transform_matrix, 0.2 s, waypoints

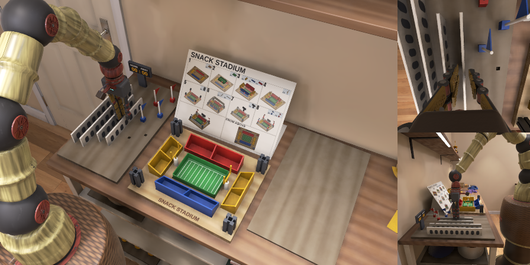R 568 179 82, 0 0 -100, 6 -100 0, 22. Base. Camera -91 -569 1085, 55 34 -76, 51 -86 -1
matrix: 0.998 0.058 0.002 0.568 0.058 -0.998 -0.002 0.179 0.002 0.002 -1.000 0.082; gripper: 0.022
base: 0.000 0.000 0.000

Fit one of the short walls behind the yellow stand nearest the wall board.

matrix: 0.998 0.058 0.005 0.569 0.058 -0.998 -0.001 0.179 0.005 0.001 -1.000 0.075
